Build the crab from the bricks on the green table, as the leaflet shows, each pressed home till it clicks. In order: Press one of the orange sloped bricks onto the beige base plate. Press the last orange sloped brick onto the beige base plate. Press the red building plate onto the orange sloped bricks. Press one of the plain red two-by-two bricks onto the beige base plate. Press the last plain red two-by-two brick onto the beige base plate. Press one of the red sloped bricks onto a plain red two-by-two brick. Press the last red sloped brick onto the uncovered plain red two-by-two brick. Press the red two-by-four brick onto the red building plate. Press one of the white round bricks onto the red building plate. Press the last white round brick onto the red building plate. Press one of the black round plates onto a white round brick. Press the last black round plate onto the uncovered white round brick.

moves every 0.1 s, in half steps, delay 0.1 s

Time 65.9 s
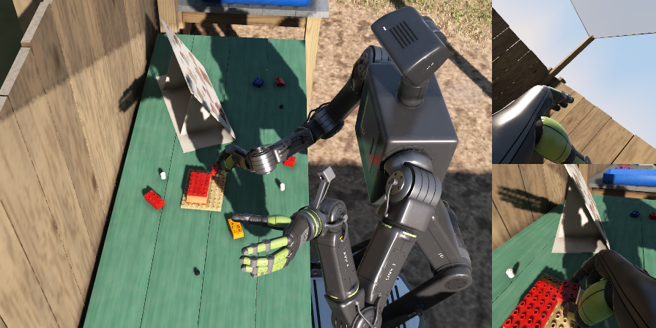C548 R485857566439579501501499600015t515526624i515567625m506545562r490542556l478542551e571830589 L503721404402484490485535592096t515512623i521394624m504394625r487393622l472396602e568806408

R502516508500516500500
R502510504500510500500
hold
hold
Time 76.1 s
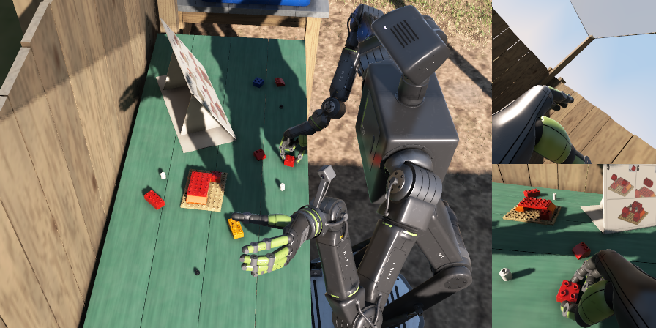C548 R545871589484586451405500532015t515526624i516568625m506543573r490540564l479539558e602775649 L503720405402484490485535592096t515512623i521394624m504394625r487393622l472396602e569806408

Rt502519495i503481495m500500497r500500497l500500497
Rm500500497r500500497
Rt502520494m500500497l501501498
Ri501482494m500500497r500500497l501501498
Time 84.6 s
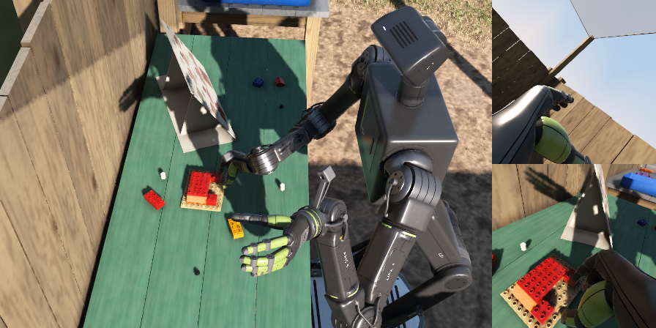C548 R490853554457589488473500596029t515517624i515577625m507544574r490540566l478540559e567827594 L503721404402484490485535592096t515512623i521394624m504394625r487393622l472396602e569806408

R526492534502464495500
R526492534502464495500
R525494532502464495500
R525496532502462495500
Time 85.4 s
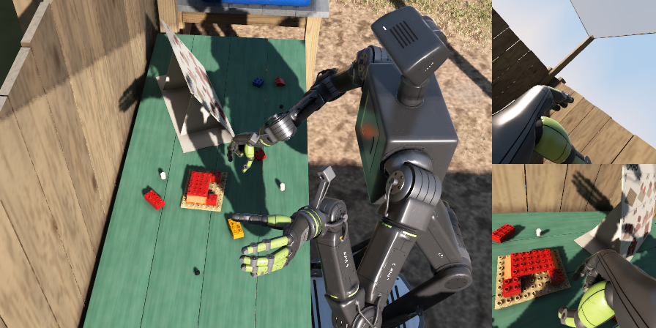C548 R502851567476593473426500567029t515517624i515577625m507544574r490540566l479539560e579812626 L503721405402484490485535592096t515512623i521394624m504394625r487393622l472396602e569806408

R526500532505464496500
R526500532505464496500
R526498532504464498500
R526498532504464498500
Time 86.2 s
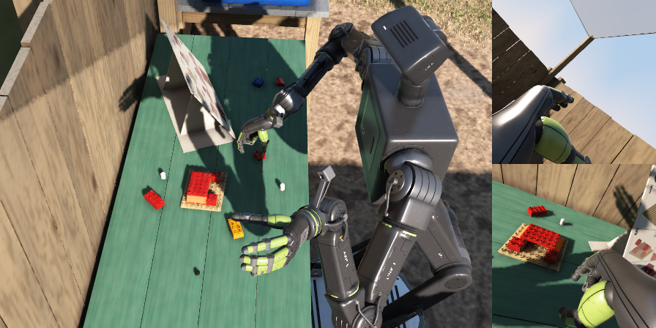C548 R513852580495596473402501519029t515517624i515577625m507544574r490540566l479539560e588784646 L503720405402484490485535592096t515512623i521394624m504394625r487393622l472396602e569806408

R526504530504464500500
R526504530504464500500
R526506530504464500500
R527508527504464500500
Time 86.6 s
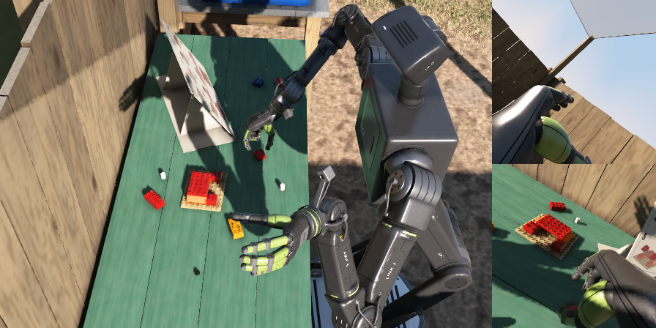C548 R519854587503597477400501491029t515517624i515577625m507544574r490540566l479539560e590772650 L503720405402484490485535592096t515512623i521394624m504394625r487393622l472396602e569806408

R526510525506464499500
R523512524505464502500
R519512522505468502500
R515514517505474502500
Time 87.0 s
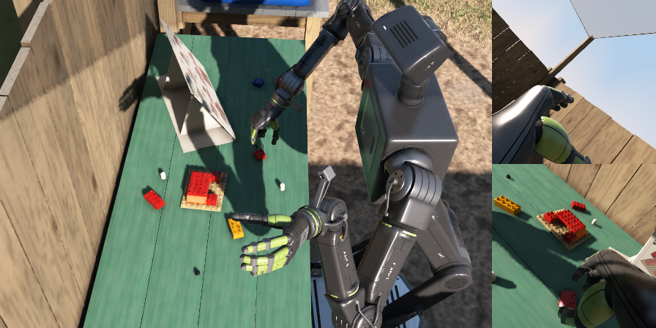C548 R524857593508598482406501465029t515517624i515577625m507544574r490540566l479539560e591766650 L503720405402484490485535592096t515512623i521394624m504394625r487393622l472396602e569806408

R512516510503480501500
R507514505501486502500
R504508503
hold
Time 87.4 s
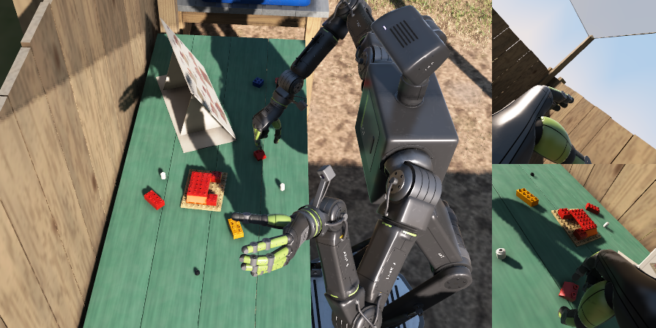C548 R525860595509598485411501454029t515517624i515577625m507544574r490540566l479539560e591767650 L503720405402484490485535592096t515512623i521394624m504394625r487393622l472396602e569806408

hold
hold
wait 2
R503498496
hold
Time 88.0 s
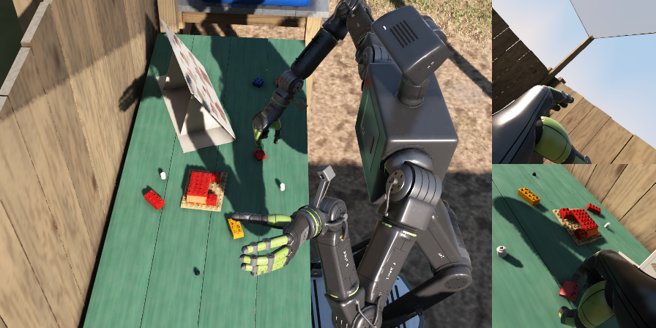C548 R526860595509598485411501454029t515517624i515577625m507544574r490540566l479539560e591767650 L503720405402484490485535592096t515512623i521394624m504394625r487393622l472396602e569806408

hold
hold
R487514500
R472528502
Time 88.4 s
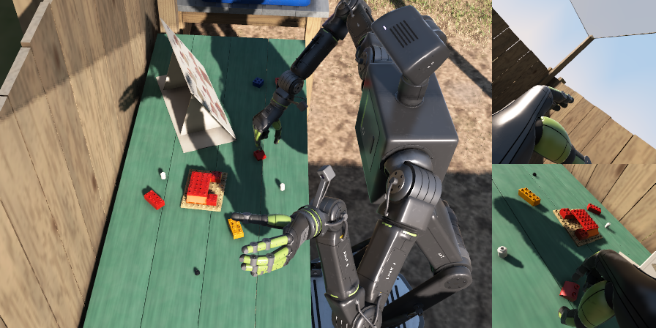C548 R525860595509598485411501454029t515517624i515577625m507544574r490540566l479539560e590769650 L503720405402484490485535592096t515512623i521394624m504394625r487393622l472396602e569806408

R466534503
R470532503
R485526501t500505500i500495500r500500499l500500499
R496520500t500502500i500498500r499500500
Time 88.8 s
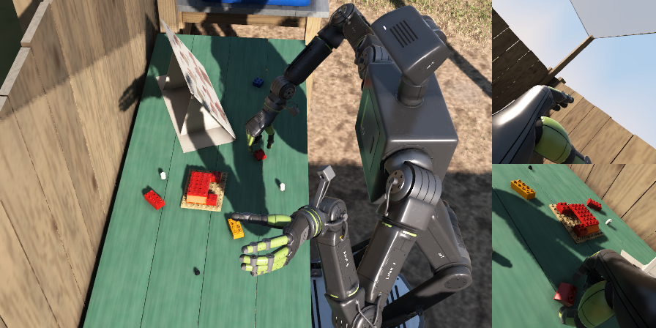C548 R519868595509598485412501453029t515517624i515577625m507544574r490540566l479539560e587777648 L502720405402484490485535592096t515512623i521394624m504394625r487393622l472396602e569806408

R503514501t500507499i500493499m500500499r500500499
R503508501t500499500i500501500m499500500r500500501
Rl500500501
R500500500m500500501
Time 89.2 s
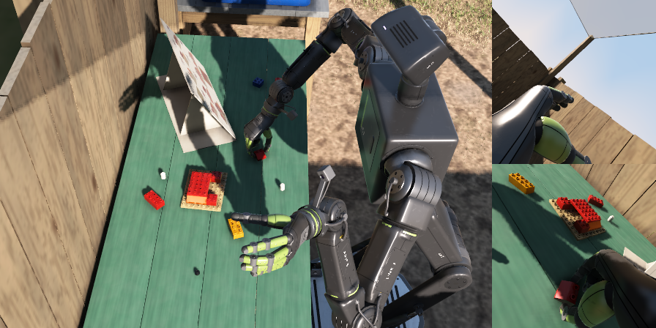C548 R519871595509598485411501454023t515521624i515573625m506544574r490540566l479539559e587779647 L503720405402484490485535592096t515512623i521394624m504394625r487393622l472396602e569806408

Rt500504500i500496500
Ri500496500
Ri500496500
Rt500503500i500496500
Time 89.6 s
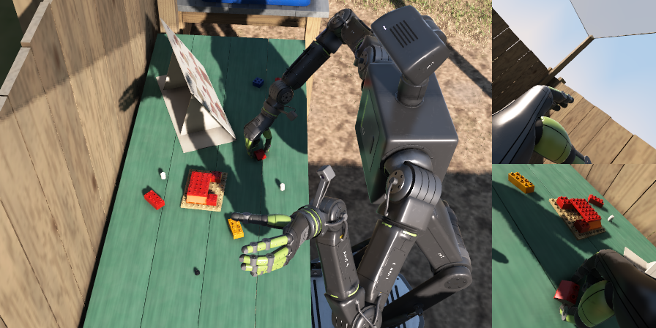C548 R518871595509598485411501454019t515523624i515571625m506544574r490540567l479539560e587779647 L503720405402484490485535592096t515512623i521394624m504394625r487393622l472396602e569806408

Rt500503500i500496500
Ri500496500
Rt500499500i500499500
Rt500507499i501492498m500500499r500500498l500500499
Rt501515497i502485496m500500497r500500497l501500497
Rt501520495i502482495r500500497
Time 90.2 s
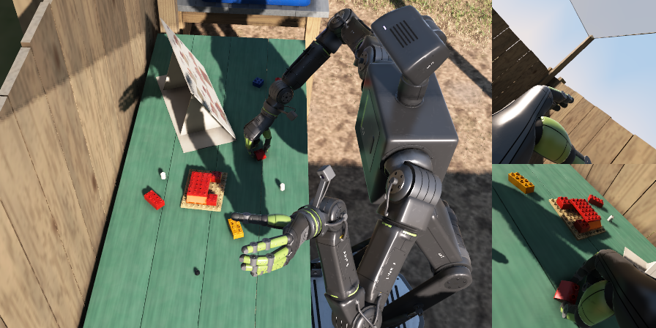C548 R518871595509598485411501454016t515525624i516567625m506544574r490540566l479539559e587779647 L503720405402484490485535592096t515512623i521394624m504394625r487393622l472396602e569806408

Ri502483495m500500497r500500497l501501497
Rt501520494i502481494m500500497r500500497l501500497
Rt502520494m500500497r500500497l500500498
Rm500500497r500500497l500500498
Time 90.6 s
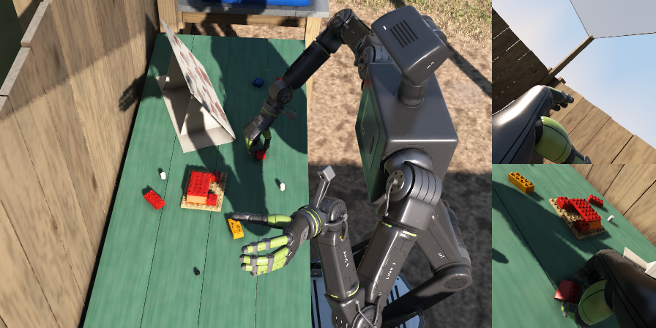C548 R518871595509598485411501454014t515526624i515567625m507544570r490540562l479539555e587779647 L503720405402484490485535592096t515512623i521394624m504394625r487393622l472396602e569806408

Rm500500497r500500497l500500498
R502496499
R502490499m500500497r500501498l500501498
R502480499
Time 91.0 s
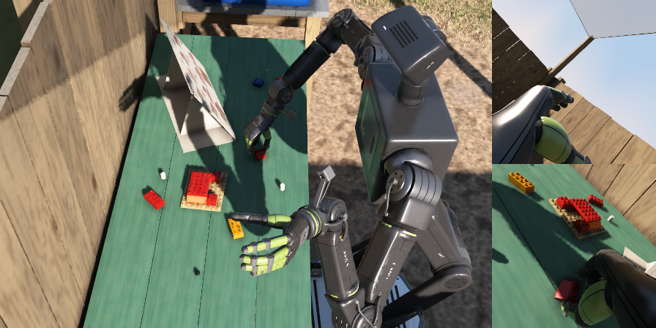C548 R518871595509598485411501453014t515526624i515567625m507544566r491540559l479540553e587779648 L503720405402484490485535592096t515512623i521394624m504394625r487393622l472396602e569806408

R502466499
R498452496500498500500m500501498r499501499l500501499
R490442485500492500500
R479440470500486500500
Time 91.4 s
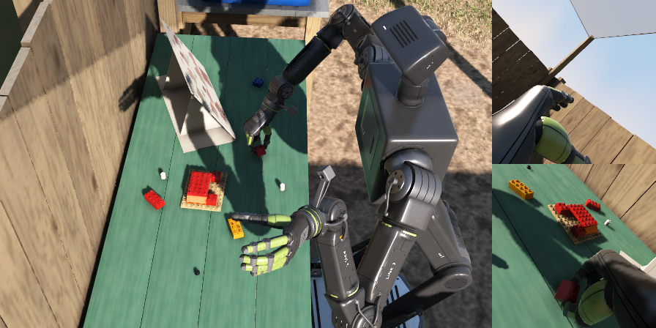C548 R518863595509598485412501452015t515526624i515567625m507545563r490541557l478541552e588774649 L503720405402484490485535592096t515512623i521394624m504394625r487393622l472396602e569806408

R467450454500478500500r500502499
R459466442500470500500
R453478436497466499500
R454486433497466499500e438552468
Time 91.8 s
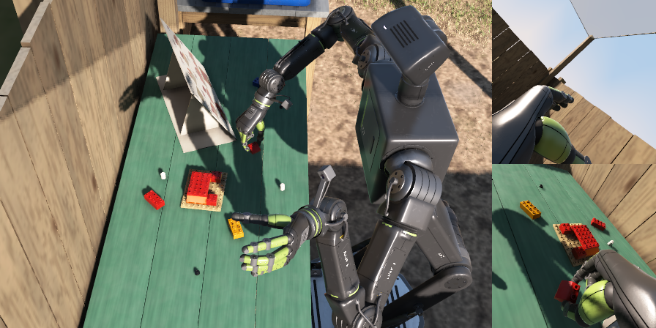C548 R510854584511599487422501437015t515526624i515567625m507545563r490543556l478541551e580781645 L503720405402484490485535592096t515512623i521394624m504394625r487393622l472396602e569806408

R454490433500466500500
R452494434500466500500
R452498434500466500500
R454502433500466500500
